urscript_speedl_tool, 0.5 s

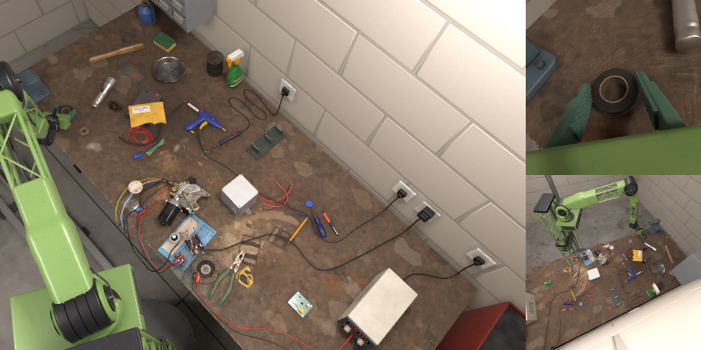R -702 1658 1051, 8 56 83, 100 0 -10, 62. Base. Camera 1675, 9 90 42, 99 -10 0

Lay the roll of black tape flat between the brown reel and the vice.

speedl(in_tool([0.000, 0.001, 0.000, 0.00, 0.00, 0.00]), a=5)
rq_move(60)
set_base([0.000, 0.000, 0.000])
